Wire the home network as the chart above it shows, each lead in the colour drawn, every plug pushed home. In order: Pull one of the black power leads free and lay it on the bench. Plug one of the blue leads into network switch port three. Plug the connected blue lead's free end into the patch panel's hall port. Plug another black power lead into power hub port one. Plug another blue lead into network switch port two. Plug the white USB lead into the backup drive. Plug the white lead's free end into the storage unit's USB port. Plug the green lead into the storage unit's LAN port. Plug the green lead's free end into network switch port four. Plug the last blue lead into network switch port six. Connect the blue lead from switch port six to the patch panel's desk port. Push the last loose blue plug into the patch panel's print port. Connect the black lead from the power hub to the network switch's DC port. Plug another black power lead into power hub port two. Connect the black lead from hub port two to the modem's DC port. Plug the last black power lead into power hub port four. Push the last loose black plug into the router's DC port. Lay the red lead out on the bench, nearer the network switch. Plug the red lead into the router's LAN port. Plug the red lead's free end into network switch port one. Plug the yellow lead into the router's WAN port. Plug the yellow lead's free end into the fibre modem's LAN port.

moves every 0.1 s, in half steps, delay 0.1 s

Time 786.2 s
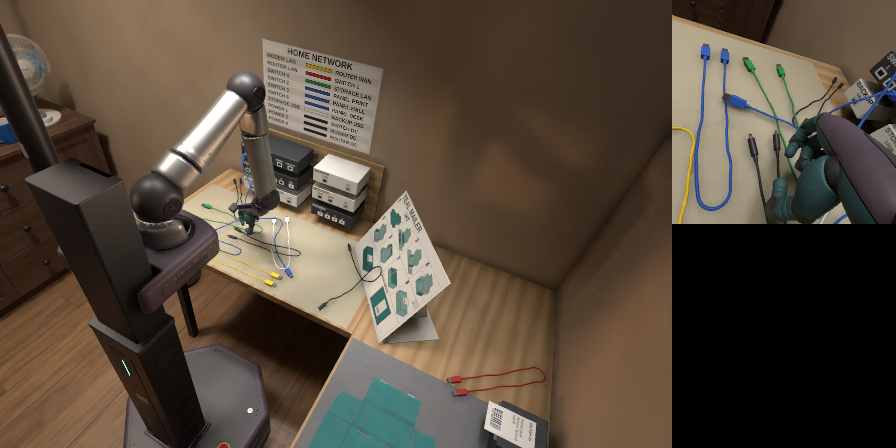C540 R434734515485599492454500589012t518528607i518567608m506544574r490540566l479539560e448596493

R488502494496548512500t500499500i500498500m500500501r500500501l501500500
R491506494496548512500t500502499i499500500m500500501r500500501
R494508495499548513500t500508498i501494498m500500499r500500499l500500499
R495510496499548513500t500502500i500500501m500500499r500501500l499500500
R497512495499548513500t501504499i501495499m500500499r500500499l500500499
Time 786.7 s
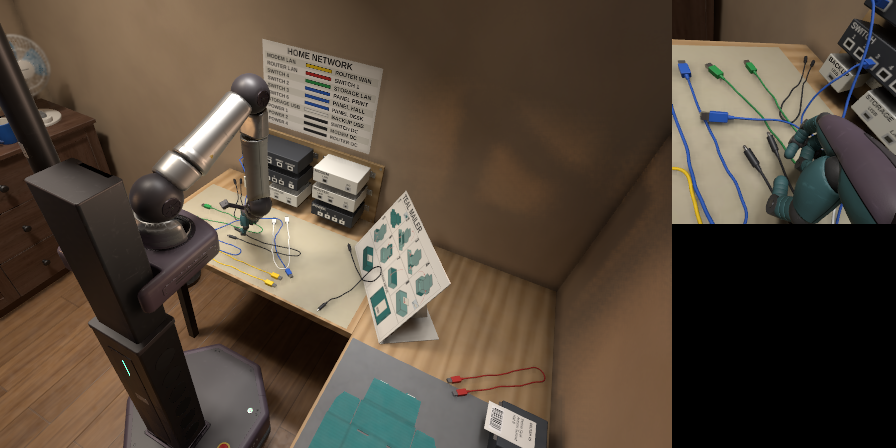C540 R431735514475597497486500599007t517531605i518562606m506544574r490540565l479539559e452599492

R498514497501548512500t500498501i499503501m500500501r500500501l500500501
R499514496501548512500
R501516497502548510500
R501522497502546510500
R499526496502540510500
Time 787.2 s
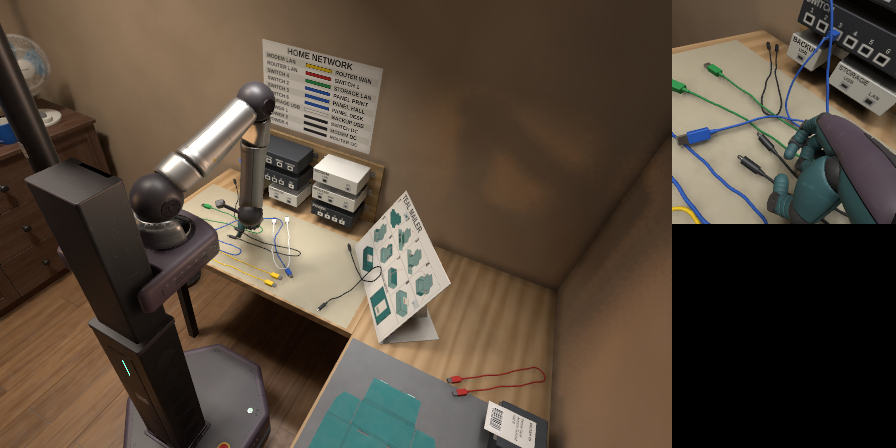C540 R431738514467594507520500598010t517529606i518565607m506544574r490540566l478539560e455605493

R501522497502528506500
hold
hold
hold
hold
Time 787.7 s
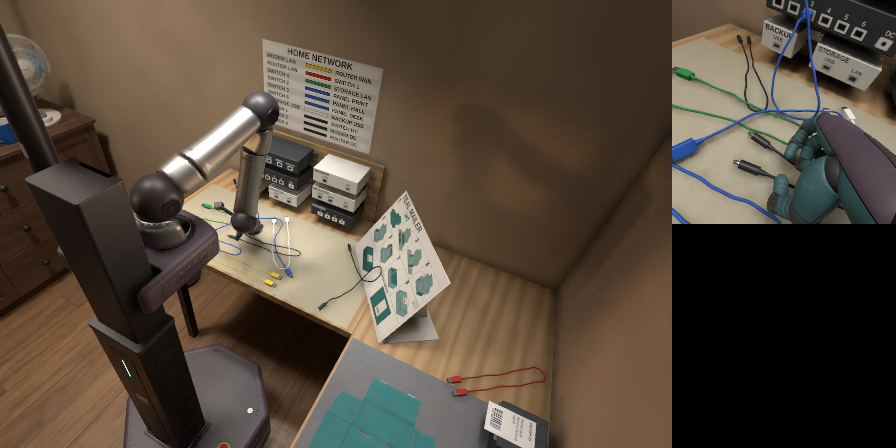C540 R431741514465593513535500594010t517529606i518565607m506544574r490540566l478539560e456609494

hold
hold
R499498498
R497500499501500502500
hold
R499500498
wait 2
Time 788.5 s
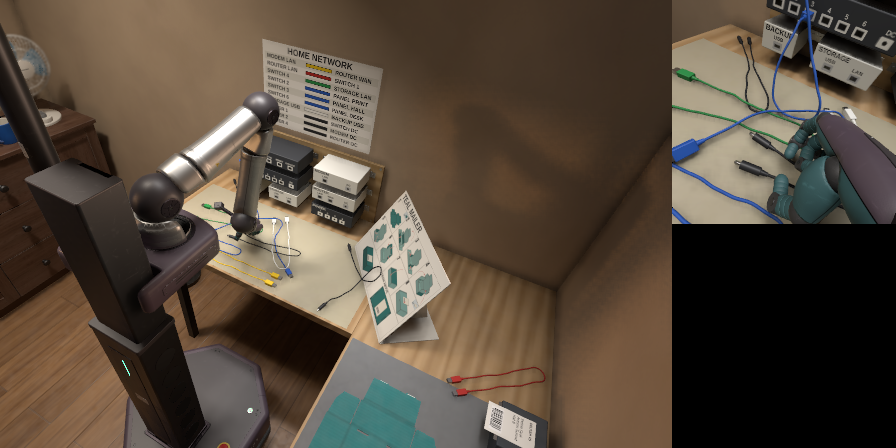C540 R431741514465593513535500594010t517529606i518565607m506544574r490540566l478539560e456610494

R480506502500498500500
R460514506
R447526508500496500500
R451536507
R466538504
R484536501
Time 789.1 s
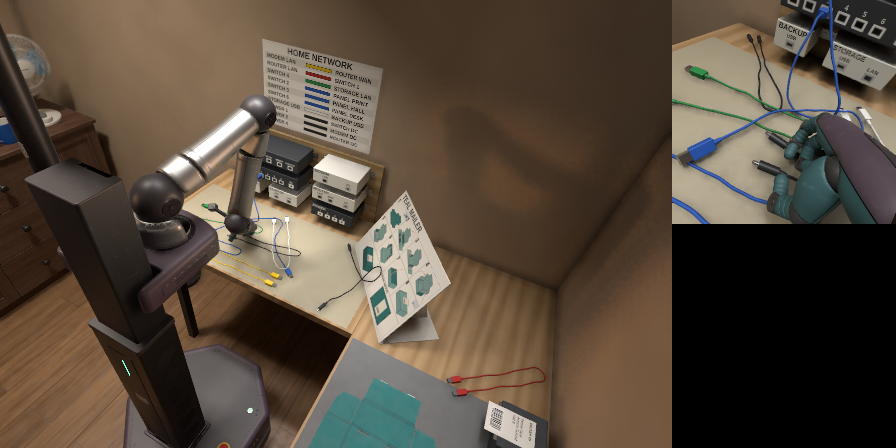C540 R423746516464593513534500594010t517529606i518565607m506544574r490540566l478539560e453616500

R497524502
R502512506
hold
hold
hold
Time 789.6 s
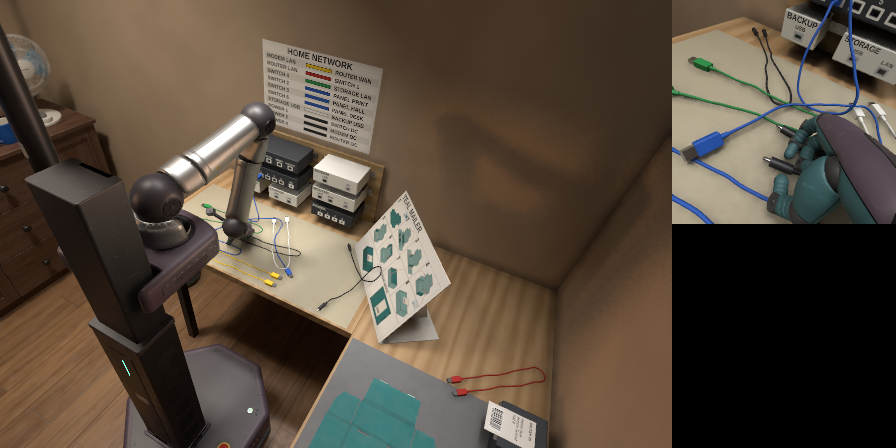C540 R422750517464593513534500594010t517529606i518565607m506544574r490540566l478539560e453620501

hold
hold
hold
hold
Rt500505500i500495500
